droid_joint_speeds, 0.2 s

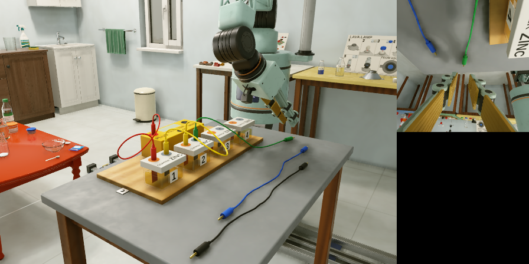R joints -21 57 97 30 67 18, 566 372 84, -67 23 -70, -33 -94 0, 30. Torso joints 160. Camera 1572 746 388, -77 -55 -32, -59 81 0

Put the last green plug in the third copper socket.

[0.00, 0.18, -0.04, 0.03, -0.12, -0.08, 0.83, 0.000]
